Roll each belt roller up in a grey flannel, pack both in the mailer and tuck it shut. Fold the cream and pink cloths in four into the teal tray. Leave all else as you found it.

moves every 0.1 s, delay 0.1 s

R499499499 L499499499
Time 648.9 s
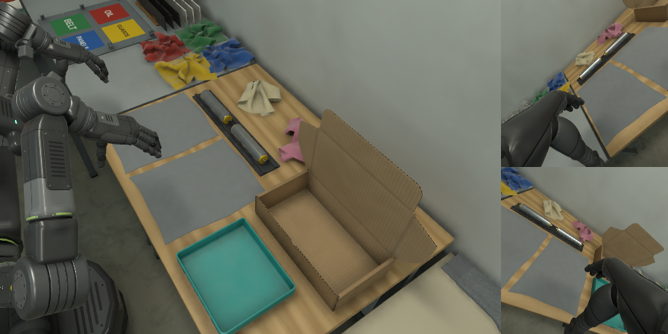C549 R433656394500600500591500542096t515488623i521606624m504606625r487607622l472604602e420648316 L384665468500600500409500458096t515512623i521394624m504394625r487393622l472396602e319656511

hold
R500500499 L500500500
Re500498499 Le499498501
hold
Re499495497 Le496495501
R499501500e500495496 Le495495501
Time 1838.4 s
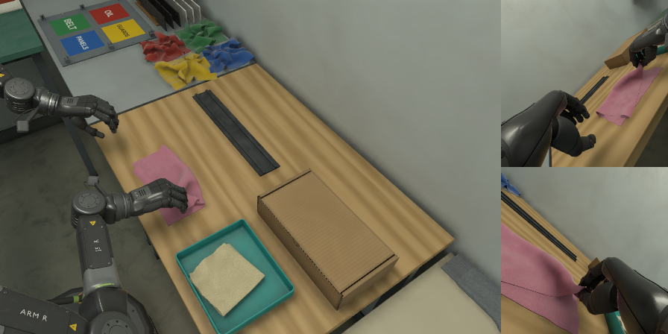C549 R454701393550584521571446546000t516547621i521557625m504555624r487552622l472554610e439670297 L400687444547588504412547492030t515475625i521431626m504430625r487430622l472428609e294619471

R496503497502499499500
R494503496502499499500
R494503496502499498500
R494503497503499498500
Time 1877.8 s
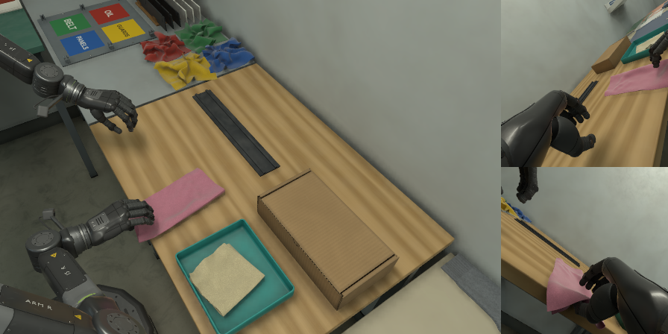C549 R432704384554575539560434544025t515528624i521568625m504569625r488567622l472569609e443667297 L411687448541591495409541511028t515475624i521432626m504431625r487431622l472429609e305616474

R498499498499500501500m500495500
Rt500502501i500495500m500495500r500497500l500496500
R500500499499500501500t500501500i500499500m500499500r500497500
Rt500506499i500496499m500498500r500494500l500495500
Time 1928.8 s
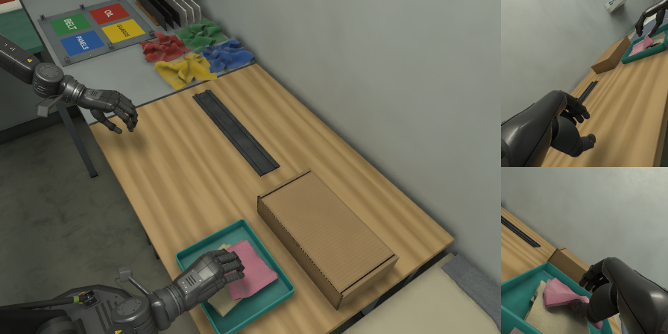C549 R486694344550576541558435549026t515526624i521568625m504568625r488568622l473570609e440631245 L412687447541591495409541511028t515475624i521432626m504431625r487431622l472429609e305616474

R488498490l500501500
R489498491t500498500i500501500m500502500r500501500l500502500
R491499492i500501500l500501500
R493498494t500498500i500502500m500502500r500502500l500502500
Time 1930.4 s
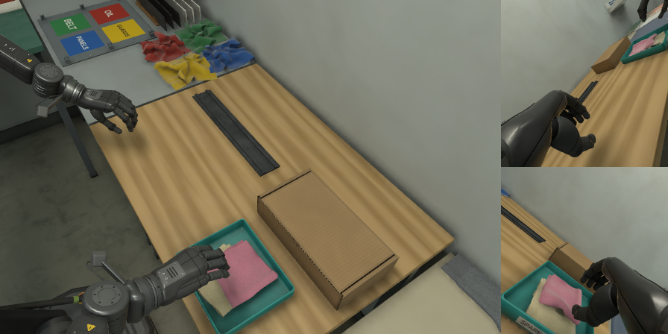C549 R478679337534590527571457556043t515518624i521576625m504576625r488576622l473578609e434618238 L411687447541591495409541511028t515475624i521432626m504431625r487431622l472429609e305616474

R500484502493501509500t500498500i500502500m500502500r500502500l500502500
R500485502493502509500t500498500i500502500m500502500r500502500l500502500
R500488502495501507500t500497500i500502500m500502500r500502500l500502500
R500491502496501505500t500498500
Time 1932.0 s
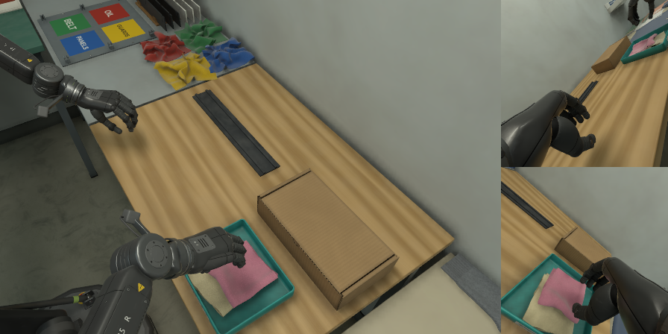C549 R485680343511599509579486560035t515522624i521572625m504572625r488571622l473573609e444621248 L412687447541591495409541511028t515475624i521432626m504431625r487431622l472429609e305616474

R507515504498500502500t500504500m500499500
R505516503498500502500t500510498i500496499m500498499r500499500l500499500
R504518503498500502500t499500500i499500500m500499500
R503519503498500502500t500504499i500497500m500498500r500499500
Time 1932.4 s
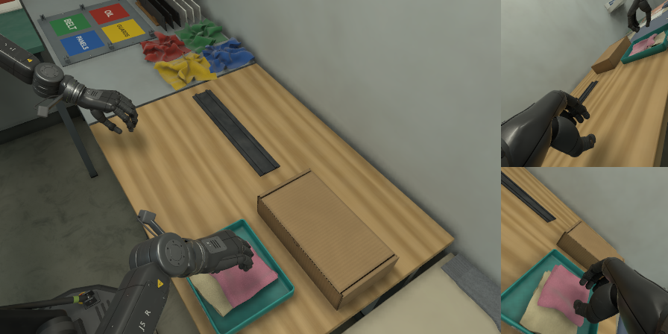C549 R488687345507600505580491560024t515529623i521568625m504569625r488569622l473571609e447624252 L412687447541591495409541511028t515475624i521432626m504431625r487431622l472429609e305616474

R503519502499500502500t500496501i500500501r500499500
R503517502499500502500t500501500m499500500r500499500l500499500
R502514501t500505499i500498499m500499499
R501510501499500501500t500500501i500499500m500499500
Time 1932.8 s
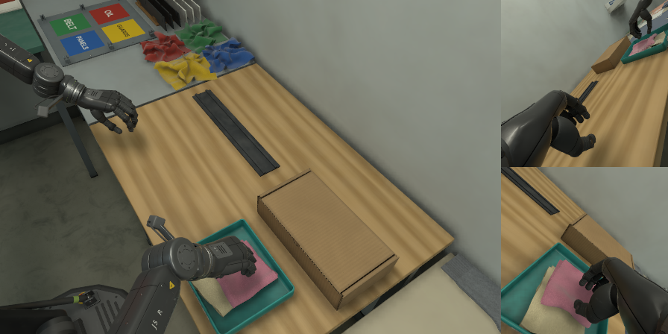C549 R489694345505600504580494560024t515529624i521568625m504569625r488568622l473571609e448627254 L412687447541591495409541511028t515475624i521432626m504431625r487431622l472429609e305616474

R500505500t500497501
hold
hold
hold
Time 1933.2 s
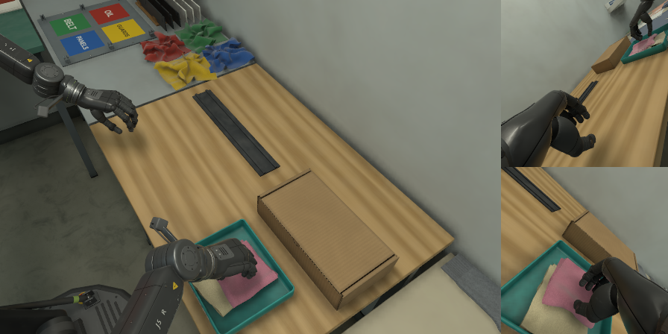C549 R489696345504600503580495560026t515526625i521567626m504568625r488568622l473570609e449628255 L412687447541591495409541511028t515475624i521432626m504431625r487431622l472429609e305616474

R499501500
R500504500
R500505500
R499504500
R499504500
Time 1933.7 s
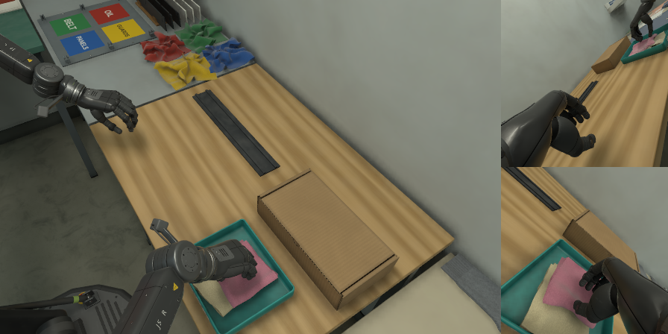C549 R489698345504600503580495560026t515526625i521567626m504568625r488568622l473570609e449629255 L412687447541591495409541511028t515475624i521432626m504431625r487431622l472429609e305616474

R499504500
R500505500
R500505500
R500505500
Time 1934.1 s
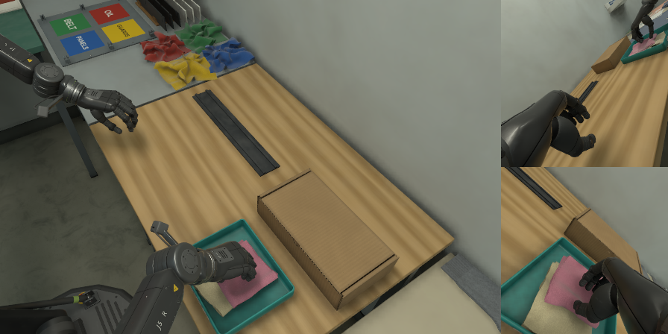C549 R489700346504600503580495560026t515526625i521567626m504568625r488568622l473570609e449630256 L412687447541591495409541511028t515475624i521432626m504431625r487431622l472429609e305616474

R499504500
R499504500
R500504499
R500504499
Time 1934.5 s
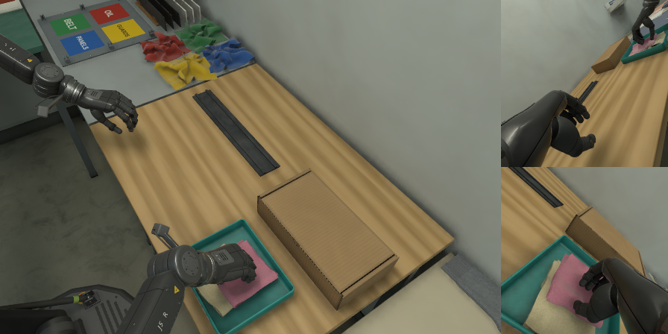C549 R489702346504600503580495560026t515526625i521567626m504568625r488568622l473570609e449631256 L412687447541591495409541511028t515475624i521432626m504431625r487431622l472429609e305616474

R499504500
R499505500
R500504500
R500502500
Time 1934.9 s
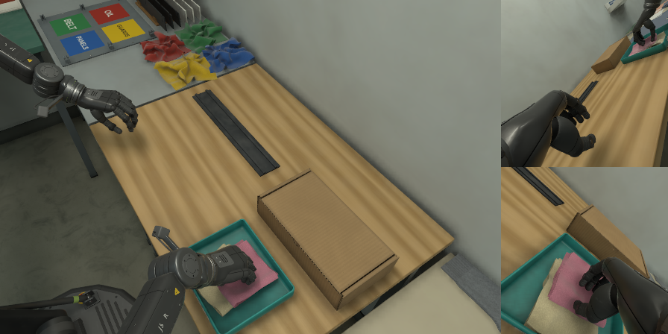C549 R489704346504600503580495560026t515526625i521567626m504568625r488568622l473570609e449632257 L412687447541591495409541511028t515475624i521432626m504431625r487431622l472429609e305616474

hold
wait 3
R500498500
R500496500t500501500
R500493499
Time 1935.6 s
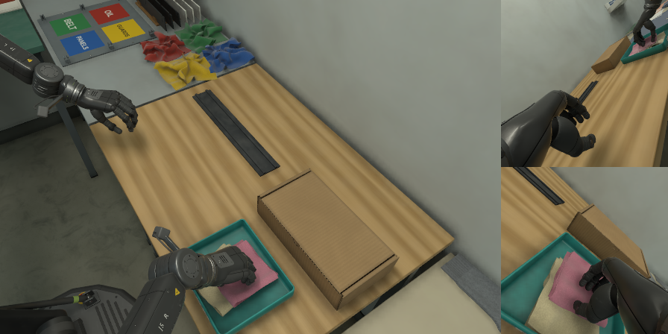C549 R489704346504600503580495560026t515526625i521567626m504568625r488568622l473570609e449631257 L412687447541591495409541511028t515475624i521432626m504431625r487431622l472429609e305616474

R500491499
R500490500
R500490500e501493498
R500488500t500499500
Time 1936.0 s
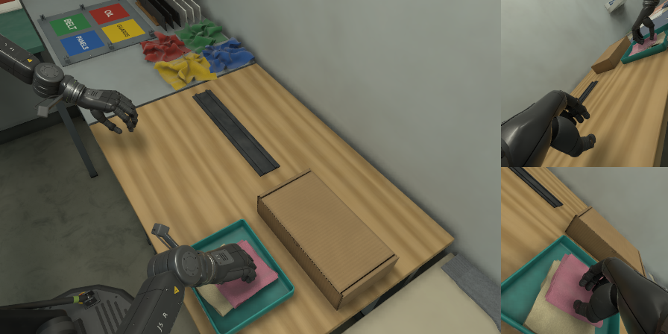C549 R489700346504600503580495560026t515527625i521567626m504568625r488568622l473570609e449630256 L412687447541591495409541511028t515475624i521432626m504431625r487431622l472429609e305616474

R500487500501500500500
R499487500
R499487500t500497500i500502500m500502500r500502500l500502500
R498485501500501499500t500497500i500504500m500503500r500503500l500503500
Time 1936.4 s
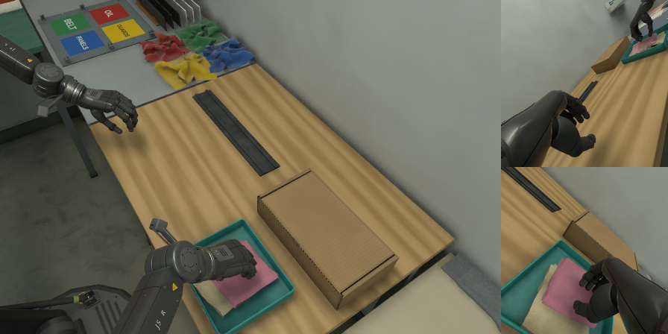C549 R489695346504600504580495560027t515526625i521568626m504568625r488569622l473571609e449627255 L412687447541591495409541511028t515475624i521432626m504431625r487431622l472429609e305616474

R496483503500502499500t500498500i500502500m500502500r500502500l500502500
R492481506501503499500t500495500i500505500m500505500r500505500l500505500
R489480509501505498500t500498500i500502500m500502500r500502500l499502500
R487479511501506498500t500493500i500507500m500507500r500507500l499507500
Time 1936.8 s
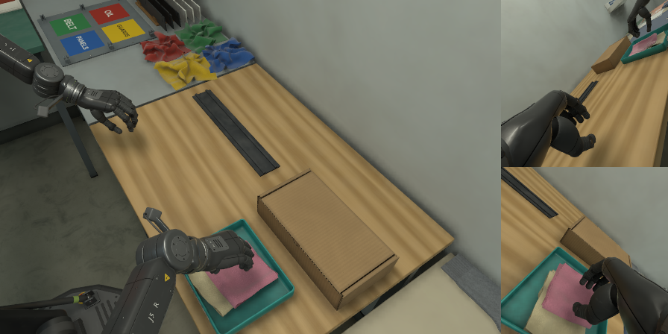C549 R486688348506600504582492556036t515521625i521573626m504573625r488573622l473575609e449626255 L412687447541591495409541511028t515475624i521432626m504431625r487431622l472429609e305616474

R485479513501506498500t500498500i500501500m500502500r500501500l500501500
R485481514501507498500t500494500i500506500m500506500r500506500l500506500
R486483515501507499500t500499500i500501500m500501500r500501500l500501500
R486486516501507499500t500493500i500507500m500506500r500507500l500506500
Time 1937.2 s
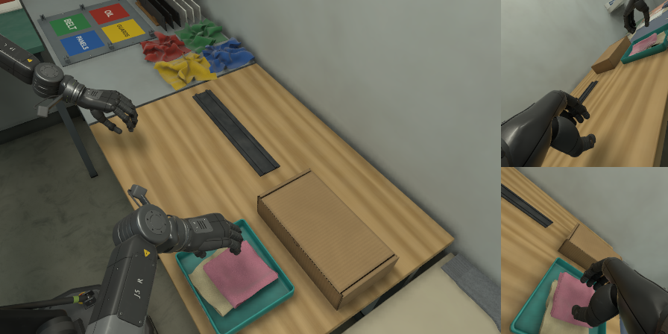C549 R480680354509599505587489548046t515516625i521577626m504578625r488578622l472580609e452627260 L411687447541591495409541511028t515475624i521432626m504431625r487431622l472429609e305616474

R486488518501507499500t500498500i500501500m500501500r500501500l500501500e512502525
R485488521500508499500t500493500i500506500m500506500r500506500l501504500e514504530
R484488524500508499500t500499500i500501500m500502500r500501500l500501500e514506536
R483489525500508499500t500493500i500507500m500507500r500507500l500507500
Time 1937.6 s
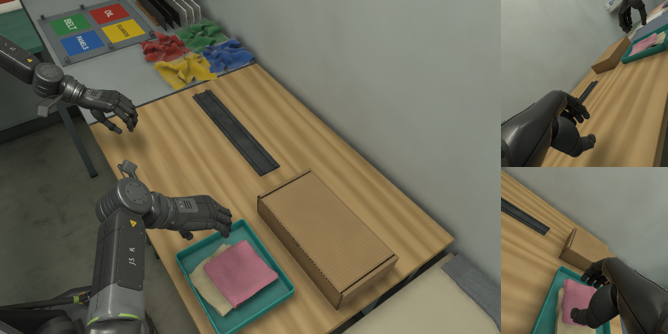C549 R474675362511599505592487537056t515511625i521582626m504582625r487583622l473584609e457630272 L412687447541591495409541511028t515475624i521432626m504431625r487431622l472429609e305616474

R484490525500509499500t500498500i500502500m500502500r500502500l500503500
R485492523500508499500t500493500i500507500m500507500r500507500l500503500
R486492520500507499500t500497500i500503500m500503500r500503500l500501500
R489494516500506499500t500492500i500508500m500508500r500508500l500507498
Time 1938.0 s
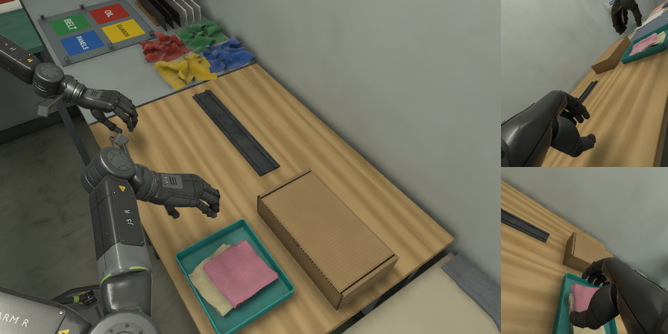C549 R468672372513599504595486526067t515506625i521588626m504588625r487588622l473587610e461633288 L412687448541591495409541510028t515475624i521432626m504431625r487431622l472429609e305616474

R492495511500504499500t500489500i500511500m500511500r500511500l500508497
R496497505500502500500t500490500l500508497
Rl499507497
R500500499l499505498
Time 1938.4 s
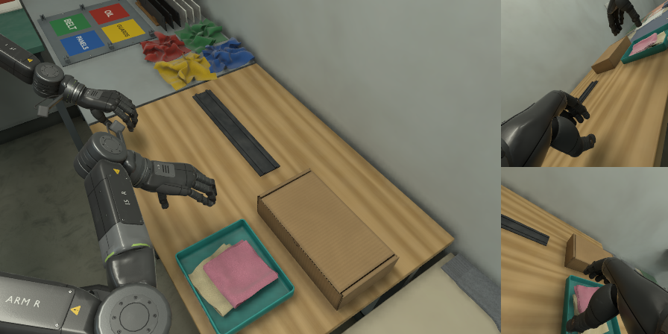C549 R466671375514599503596486522089t515495625i521599626m504599625r487599622l473597606e461633294 L412687448541591495409541511028t515475624i521432626m504431625r487431622l472429609e305616474

hold
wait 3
R500499498
hold
hold
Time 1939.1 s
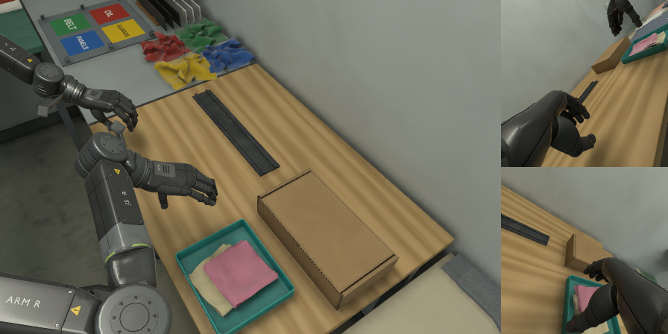C549 R466671375514599503596486522089t515495625i521599626m504599625r487599622l472600605e461634293 L412687448541591495409541510028t515475624i521432626m504431625r487431622l472429609e305616474

hold
R498498499t500499500i500501500m500501500r500501500l500501500 L499496499t500504500i500496500m500496500r500496500l500496500
R496497499500499499500t500498500i500502500m500502500r500502500 L497493499500499501500t500503500i500497500m500497500r500497500l500497500
R494495499501498499500 L496491498500498501500t500508500i500492500m500493500r500492500l500492500
R493495498501497499500t501498500i500501500m500502500r500502500l500502499 L496489498500497501500t500502500i500498500m500498500r500498500l500498500
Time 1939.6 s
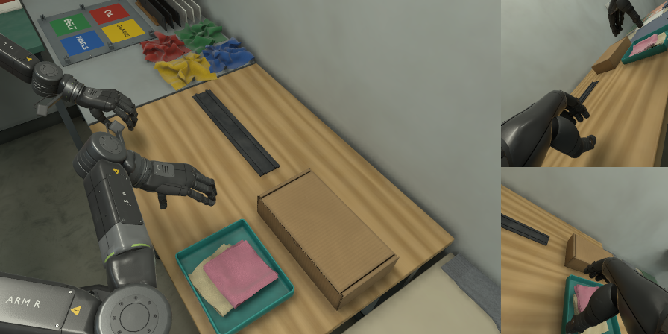C549 R465670375515599503596485523092t514493625i521601626m504600625r487601622l472599605e461633294 L411686448540591496409540509034t515478624i521429626m504428625r487428622l473426609e304614474

R492494498500497499500 L496487498500497502500t500506500i500494500m500494500r500494500l500494500
R491493498500497499500i500501500m500502500r500502500l500503499 L495486498501497502500t500501500i500499500m500499500r500499500l500499500
R490492499501497499500 L495485497501497502500t500507500i500493500m500493500r500493500l500494500
R490492498501497499500t500498500i500501500l500502499 L494485498500497503500t500502500i500499500m500499500r500499500l500499500e492492498
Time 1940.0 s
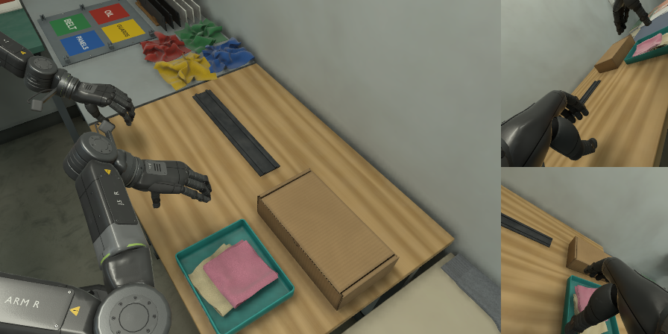C549 R461668375516599505595484527095t515492624i521602625m504602625r487602622l472601604e462633293 L409681447538592498408538506044t515483624i521424626m504423625r487423622l473421609e302609474

R489492498500496499500 L494484498500497503500t500507500i500494500m500494500r500494500l500496500e490495497
R489492498500496499500i500502499m500501500r500502500 L494483498500497502500t500502500i500499500m500499500r500499500l500498500e489495497
R489492499500496499500 L494484498500497502500t500507500i500493500m500493500r500493500l500493500e490496497
R490492499501497499500t500499500i500502499m500502500l500501499 L495484498500497502500t501501500i500498500m500498500r500498500l500498500e491499497
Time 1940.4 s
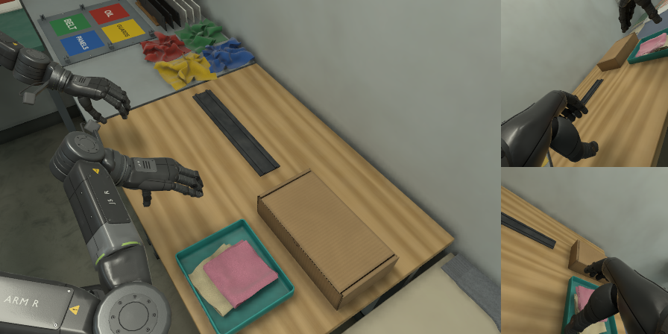C549 R457665375517598506593482532096t516490624i521603625m504603625r487604622l472603603e462632294 L406674447535594499406535501054t514488624i521419626m504419625r487418622l473416609e298608473

R491493498501497499500e501495502 L495485497500497502500t501506500i500493500m500493500r500493500l501497500e492500498
R491494498500497499500r500501500 L496486498500497502500t500502500i500498500m500498500r500498500l500499500e492501498
R492494499500497499500t500499500i500501500m500501500 L496488498500497502500t500507500i500493500m500493500r500493499l500493498
R493495499t500499500m500501500r500501500l499504498 L496489499t500503500i500498500m500498500r500498499l500497499
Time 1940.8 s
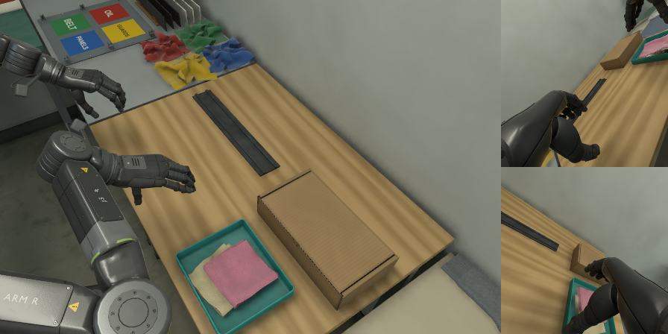C549 R453662375518598507591480536096t515489624i521604624m504605625r487605622l473600604e462630295 L404669446532595501405532497065t515493625i521413626m504413625r487413622l473412609e295608472

R495496499501498499500t500499500i500501500m500502500r500501500 L497491499501498501500t500508500i500493500m500493500r500493500l500493497
R496497499 L498494499t500511500i500490500m500489500r500490500l499491496
R498498499t500499500 L500496498500499501500t500515499i500488500m500484500r501488500l499489495
L500498499t500511498i500492499l499491496
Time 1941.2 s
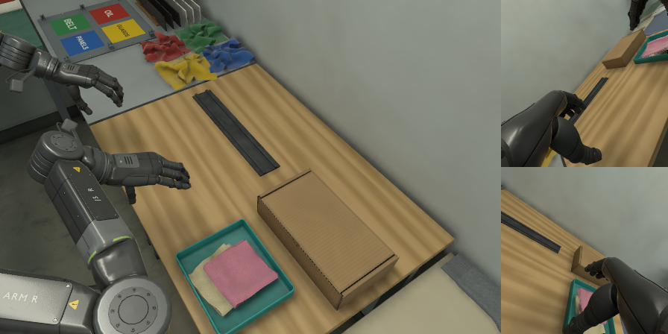C549 R451661375519598509590479538096t515488623i521606624m504606625r487607622l472604602e462630295 L403666446531595502405531495086t515504625i521403626m504403626r487403622l472402606e294607471

Li500494498r500494500
Lr500495500
hold
hold
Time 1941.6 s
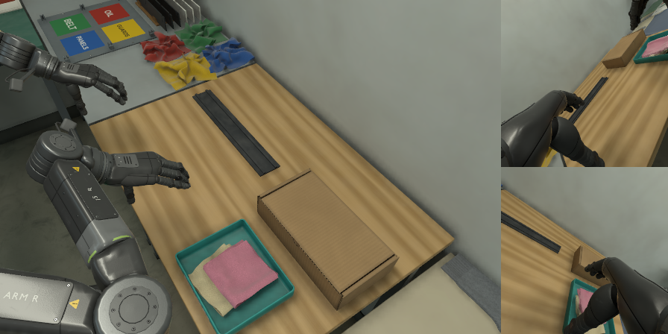C549 R451661375519598509590479538096t516488623i521606624m504606625r487607622l472604602e462630295 L403666446531595502405531495096t515512623i521395624m504394626r488394622l472397603e294607471

hold
hold
hold
hold
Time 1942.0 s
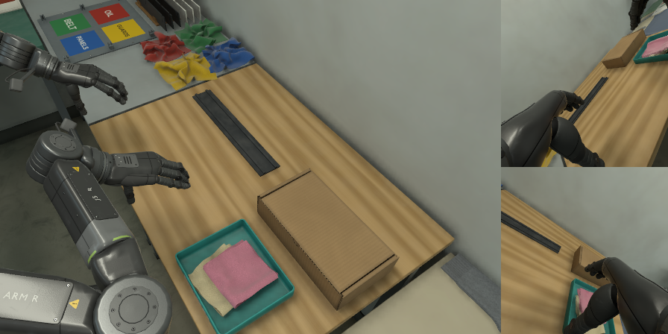C549 R451661375519598509590479538096t516488623i521606624m504606625r487607622l472604602e462630295 L403666446531595502405531495096t515512623i522395624m504394626r488393622l472397603e294607471

hold
hold
hold
hold
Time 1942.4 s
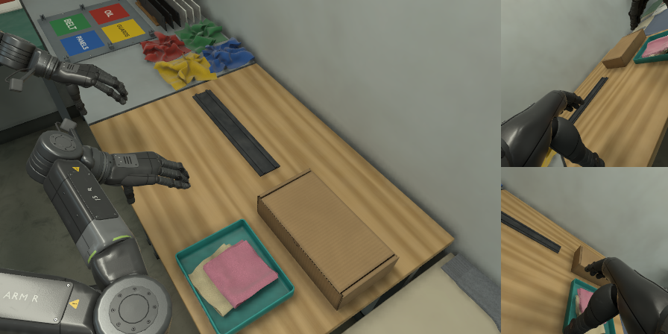C549 R451661375519598509590479538096t516488623i521606624m504606625r487607622l472604602e462630295 L403666446531595502405531495096t515512623i522395624m504394626r488393622l472397603e294607471

done
